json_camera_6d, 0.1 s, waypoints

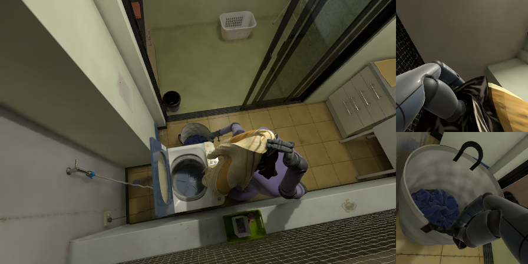R 170 71 2120, 13 40 91, -95 -20 23, 0, tips 18 35 105, 26 40 107, 7 41 107. L 272 46 693, -95 -32 1, -6 23 97, 2, tips 14 -27 105, 26 -45 109, 7 -45 109. Camera 2440, 1 -36 -93
{"right": {"position": [0.170, 0.071, 2.120], "rotation": [-0.277, 0.893, -0.355, -0.952, -0.203, 0.231], "gripper": 0.000, "thumb": [0.018, 0.035, 0.105], "index": [0.026, 0.040, 0.107], "middle": [0.007, 0.041, 0.107]}, "left": {"position": [0.272, 0.046, 0.693], "rotation": [0.316, -0.920, 0.234, -0.064, 0.226, 0.972], "gripper": 0.002, "thumb": [0.014, -0.027, 0.105], "index": [0.026, -0.045, 0.109], "middle": [0.007, -0.045, 0.109]}}

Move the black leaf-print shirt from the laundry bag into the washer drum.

{"right": {"position": [0.170, 0.070, 2.117], "rotation": [-0.274, 0.892, -0.358, -0.953, -0.202, 0.227], "gripper": 0.000, "thumb": [0.021, 0.066, 0.087], "index": [0.026, 0.018, 0.091], "middle": [0.007, 0.028, 0.099]}, "left": {"position": [0.272, 0.046, 0.691], "rotation": [0.315, -0.920, 0.234, -0.062, 0.226, 0.972], "gripper": 0.000, "thumb": [0.021, -0.062, 0.088], "index": [0.026, -0.018, 0.090], "middle": [0.007, -0.027, 0.099]}}
